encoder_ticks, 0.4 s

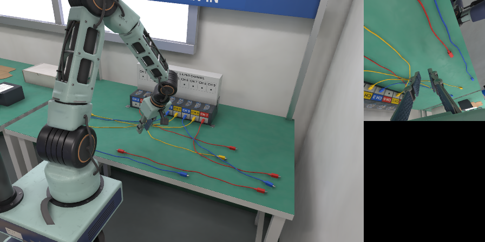R joints -4 20 -27 128 58 48 -131, 443 -1 83, 23 44 -87, -90 43 -2, 26. Torso joints 291. Base. Camera -407 -434 674, 82 26 -50, 34 -94 6
2001,2279,1742,3499,2707,2592,555,26,291,0,0,2048

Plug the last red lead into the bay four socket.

2005,2258,1768,3550,2622,2627,434,26,291,0,0,2048
